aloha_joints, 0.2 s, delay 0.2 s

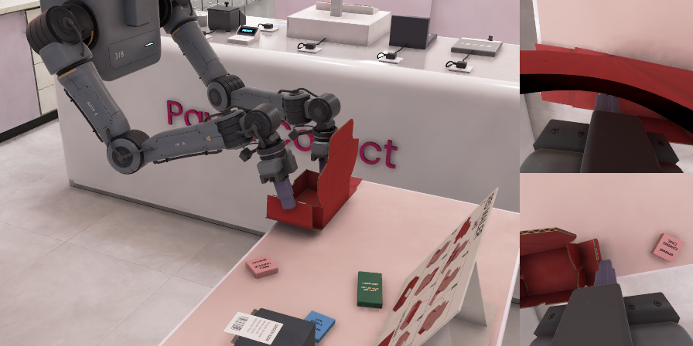R joints 29 -1 -13 85 10 -94 4, 639 -170 96, 34 -1 -94, -2 -100 0, 0. L joints 38 -9 -15 61 13 -96 4, 638 95 43, 9 0 -100, -1 -100 0, 2. Torso joints 463. Base. Camera 1163 -1378 795, -40 81 -43, 89 45 1
[0.671, -0.153, -0.264, 1.073, 0.222, -1.674, 0.072, 0.02, 0.509, -0.013, -0.227, 1.484, 0.181, -1.648, 0.065, 0.00, 0.463, 0.000, 0.000, 0.000]

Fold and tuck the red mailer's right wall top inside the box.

[0.672, -0.156, -0.267, 1.069, 0.227, -1.671, 0.080, 0.00, 0.458, 0.081, -0.501, 1.617, 0.191, -1.440, 0.334, 0.43, 0.463, 0.000, 0.000, 0.000]
